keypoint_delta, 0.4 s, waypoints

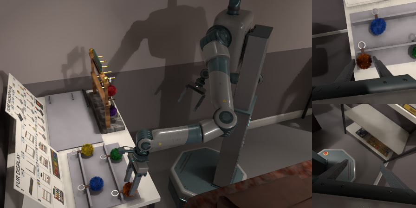R 274 1086 1672, -46 80 -38, -77 -14 63, 128. L -72 988 841, -24 97 -9, -35 0 94, 69. Base. Camera 1828, 3 54 84, 100 -5 0

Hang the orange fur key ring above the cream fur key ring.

R500500500 L499528501500500500500500500 B500500500
